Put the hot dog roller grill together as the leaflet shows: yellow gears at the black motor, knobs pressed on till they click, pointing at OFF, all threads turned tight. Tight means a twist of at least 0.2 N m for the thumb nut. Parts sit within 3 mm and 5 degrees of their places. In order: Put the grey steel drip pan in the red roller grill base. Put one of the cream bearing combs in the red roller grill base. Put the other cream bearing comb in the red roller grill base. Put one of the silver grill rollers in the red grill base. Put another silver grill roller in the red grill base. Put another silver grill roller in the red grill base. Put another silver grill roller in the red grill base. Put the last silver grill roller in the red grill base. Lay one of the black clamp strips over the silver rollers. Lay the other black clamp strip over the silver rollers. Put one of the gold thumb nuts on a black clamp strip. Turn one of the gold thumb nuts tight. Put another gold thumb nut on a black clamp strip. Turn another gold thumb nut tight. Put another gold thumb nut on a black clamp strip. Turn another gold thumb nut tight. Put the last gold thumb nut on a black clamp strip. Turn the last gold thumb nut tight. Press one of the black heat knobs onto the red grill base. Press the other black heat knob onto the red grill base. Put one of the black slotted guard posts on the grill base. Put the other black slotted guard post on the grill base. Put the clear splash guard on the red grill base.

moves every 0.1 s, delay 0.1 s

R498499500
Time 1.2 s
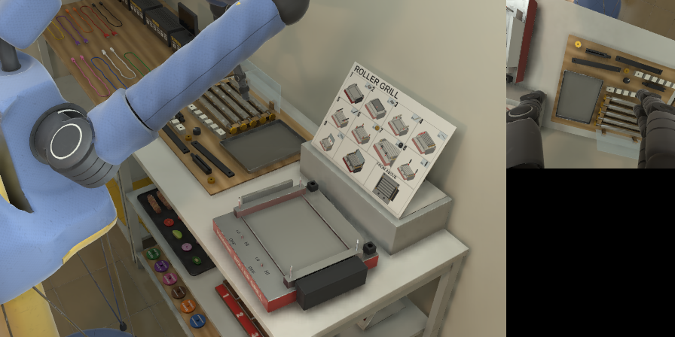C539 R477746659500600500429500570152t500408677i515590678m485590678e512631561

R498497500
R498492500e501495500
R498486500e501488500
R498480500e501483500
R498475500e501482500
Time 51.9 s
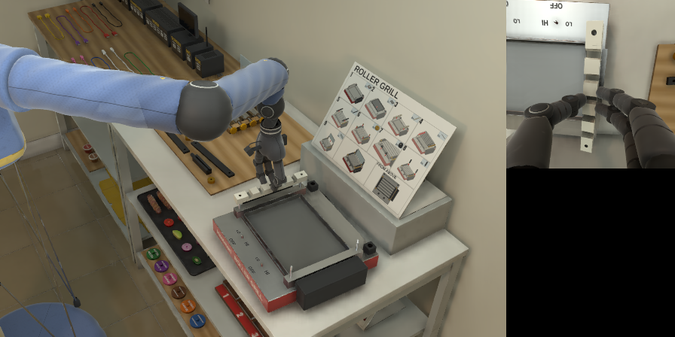C539 R512785583502600495453506588014t500482676i515518677m485518677e472661495

R498500499
R498500500
R499500503
R500500505
R500500506
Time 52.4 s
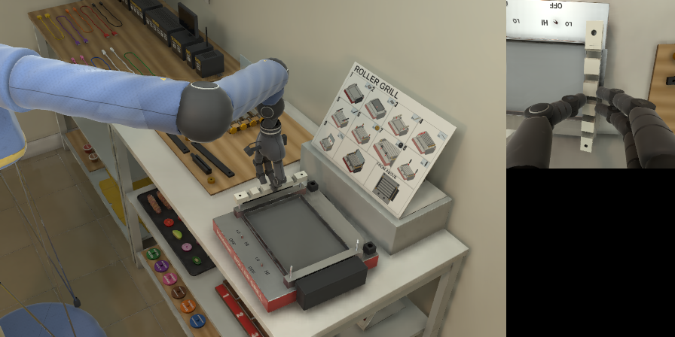C539 R512785584503600495453506588014t500482676i515518677m485518677e472661495

R501500506e502498505
hold
R500502503
R500504501
R499504501
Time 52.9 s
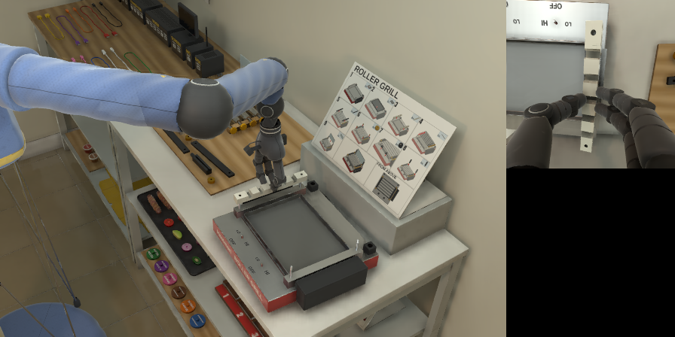C539 R512785584503600495453506588013t500482676i515517677m485517677e472660496

hold
hold
R502502501
R503500501
R501499501
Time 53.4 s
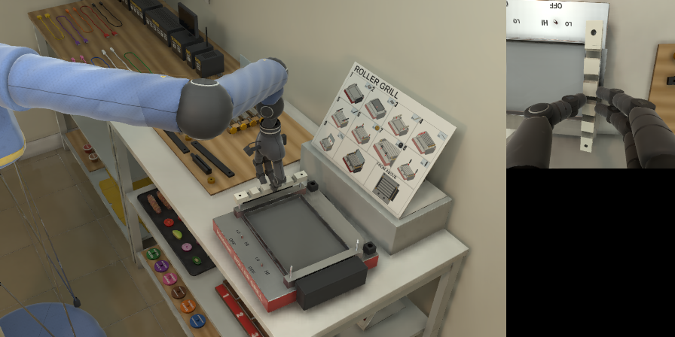C539 R512785584503600495453506588013t500482676i515518677m485518677e472660496

R499499502
R497499503
R495499503
hold
R496500503
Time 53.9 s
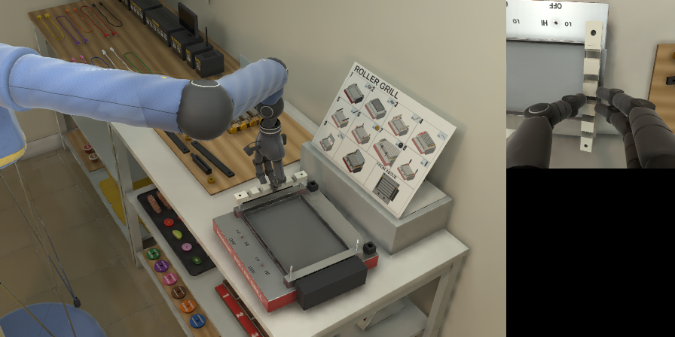C539 R511785584503600495453506588013t500482676i515517677m485517677e472660495

R499498504
R501498505
R501498503
R500498501
R499498499
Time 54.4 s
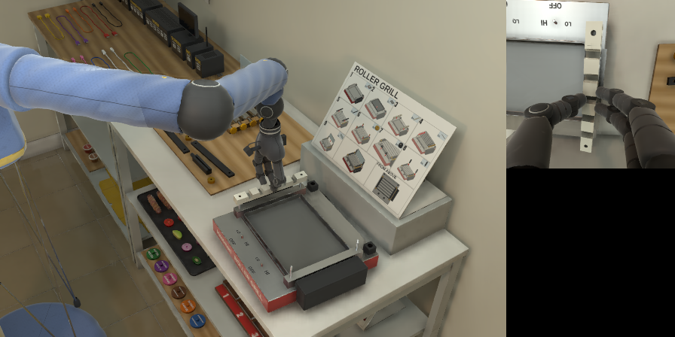C539 R512786584503600495453506588013t500482676i515517677m485517677e472661495

R499498498
R498498498
hold
R499500501
R500502503
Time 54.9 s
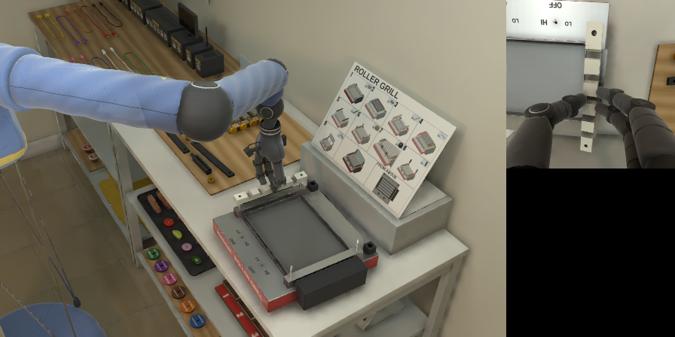C539 R512786583503600495453505588013t500482676i515518677m485518678e471661495

hold
hold
hold
hold
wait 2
R500505502
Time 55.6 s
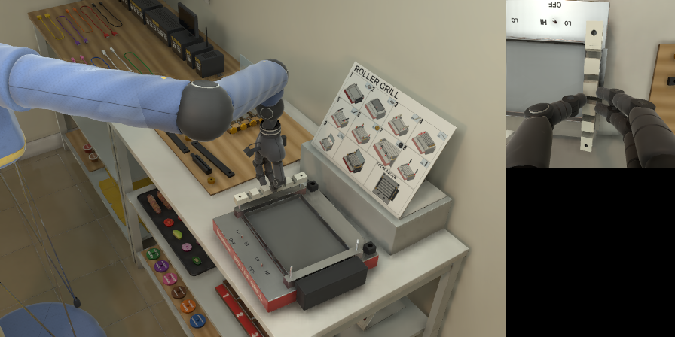C539 R512786584503600495453506588013t500482676i515518677m485518678e472661495

R500509502
hold
R500502501
hold
hold
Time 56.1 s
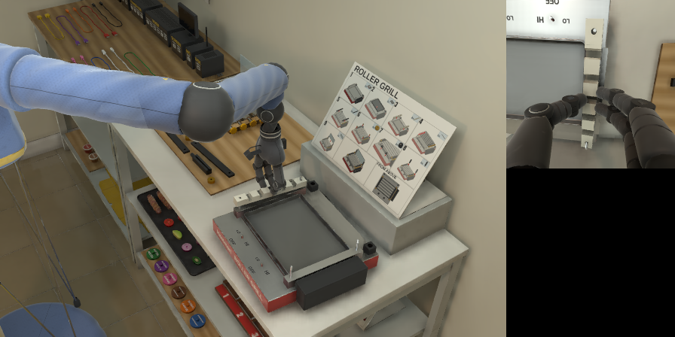C539 R512789584503600495453506588013t500482676i515518677m485518678e472662496

Rt500519491i500486494m500485494
Rt500507496i500496497m500495497
Rt500492500i500507500m500507500
Rt500487501i500511501m500511500
Rt500486502i500512502m500512501
Rt500489502i500507501m500507501
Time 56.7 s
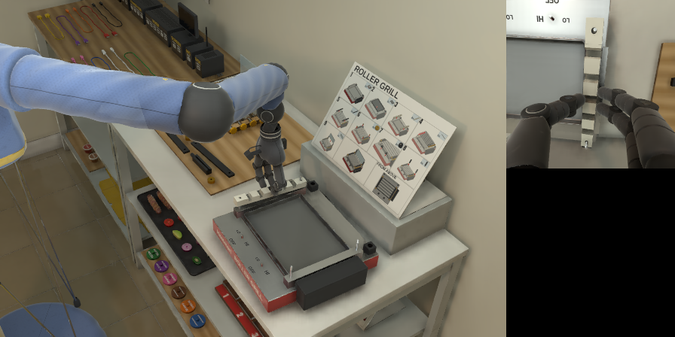C539 R512789584503600495453506588024t500477675i515523677m485523678e472662496

Rt500497500m500503500
hold
R497491501
R496478504t500501500
R490471513501500500500e500489503
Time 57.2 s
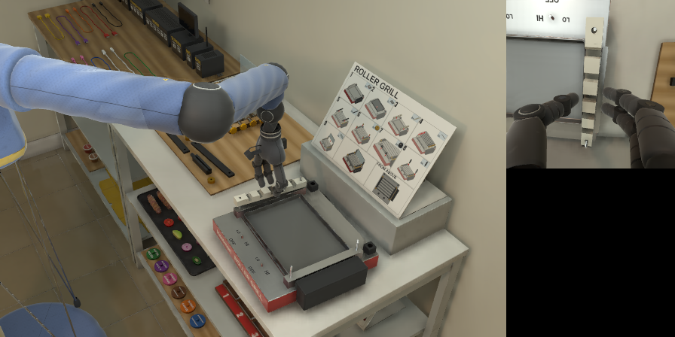C539 R512787584503600496453505588039t500468676i515530678m485530678e472661495

R481472527501500501500e504489512
R472478540501499502500e508486527
R467485550502499502500e510482536
R464494554502499502500e510492539
R463497554502499502500e509501539
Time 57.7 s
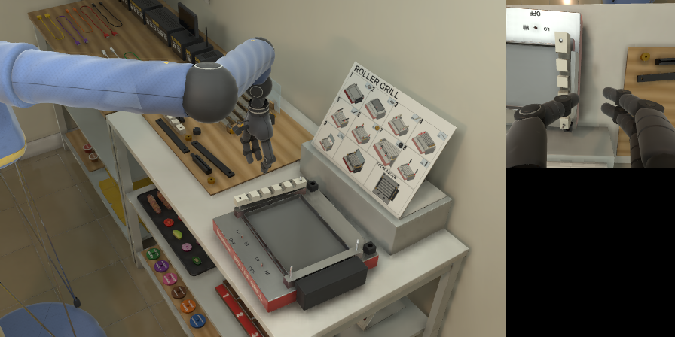C539 R499776603501600499452502588039t500469676i515530678m485530678e475653509

R463500553503500502500e508505537
R463501553503500502500e507506538
R463503553503499502500e506506541
R463506553503499502500e504509544
R464505554503499501500e503509545
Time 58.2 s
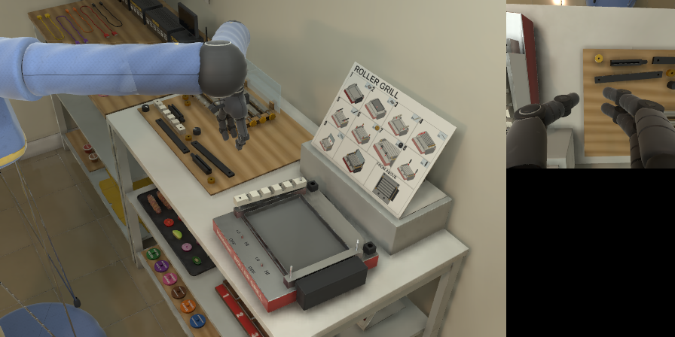C539 R480778632498600502451497587039t500469676i515530678m485530678e478655532

R463506554503499501500e502510545
R463506554503499502500e500512546
R464509552503499502500e499515543
R464509552503499501500e497513545
R464509553503500501500e495514547
